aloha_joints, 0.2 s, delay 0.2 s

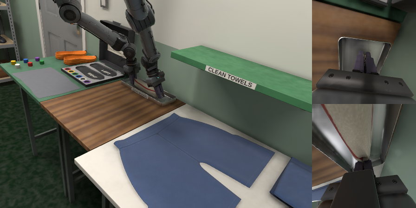R joints 39 -8 -66 18 -18 -58 -16, 513 -127 849, 18 -43 -89, 98 0 20, 8. L joints 24 4 -39 46 -17 -51 -39, 514 108 844, 21 0 -98, 98 0 21, 9. Torso joints 696. Base. Camera -375 -827 1426, 67 55 -49, 68 -72 12
[0.420, 0.076, -0.680, 0.798, -0.302, -0.888, -0.675, 0.09, 0.676, -0.137, -1.159, 0.320, -0.320, -1.019, -0.275, 0.09, 0.696, 0.000, 0.000, 0.000]

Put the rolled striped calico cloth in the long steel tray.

[0.424, 0.072, -0.683, 0.784, -0.296, -0.879, -0.677, 0.35, 0.679, -0.157, -1.154, 0.280, -0.293, -1.001, -0.301, 0.36, 0.696, 0.000, 0.000, 0.000]
